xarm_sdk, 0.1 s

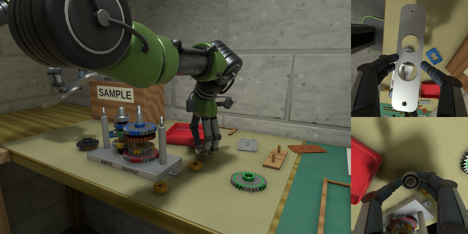R 545 -206 34, 0 0 -100, -55 -83 0, 30, tips 0 -23 144, 12 24 146, -12 24 146. L 433 175 189, -2 -4 -100, 98 17 -3, 47, tips 0 31 144, 12 -30 146, -12 -35 147. Base. Camera -14 -484 286, 81 53 -26, 54 -84 -2
right.set_servo_cartesian([545.0, -205.6, 34.4, 179.9, 0.2, -33.6])
right.set_gripper_position(199)
right.move_thumb(0.0, -22.6, 143.7)
right.move_index(11.5, 23.7, 146.2)
right.move_middle(-11.5, 24.4, 146.3)
left.set_servo_cartesian([432.8, 175.1, 189.3, -178.5, 2.1, 100.1])
left.set_gripper_position(316)
left.move_thumb(0.0, 31.4, 144.3)
left.move_index(11.5, -30.2, 146.2)
left.move_middle(-11.5, -35.0, 146.7)
base.move(0.0, 0.0, 0.0)

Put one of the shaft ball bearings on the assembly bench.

right.set_servo_cartesian([547.4, -208.2, 16.6, 179.9, -0.2, -33.6])
right.set_gripper_position(99)
right.move_thumb(0.0, 2.4, 132.7)
right.move_index(11.5, 1.7, 138.2)
right.move_middle(-11.5, 0.4, 137.3)
left.set_servo_cartesian([432.1, 175.4, 190.1, -178.5, 2.1, 99.9])
left.set_gripper_position(213)
left.move_thumb(0.0, 5.4, 136.3)
left.move_index(11.5, -12.2, 141.2)
left.move_middle(-11.5, -8.0, 138.7)
base.move(0.2, 0.2, 0.0)
